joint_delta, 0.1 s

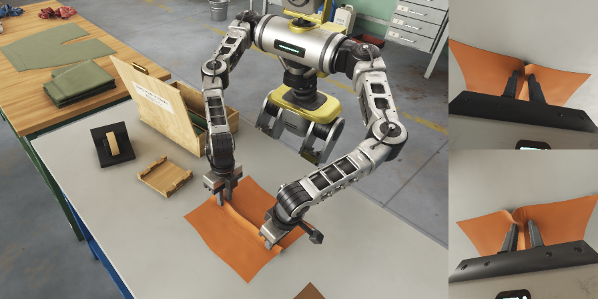R joints 78 -14 -94 35 86 -77 -33, 524 88 14, 1 5 -100, -99 11 0, 23. L joints 74 41 -83 61 -89 79 -78, 548 286 15, -2 -17 -98, 99 -12 0, 22. Torso joints 379. Base. Camera 1009 524 780, -56 -51 -66, -67 74 0

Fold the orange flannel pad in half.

R497498499496499502498495 L498499499498500497499495 B500500500
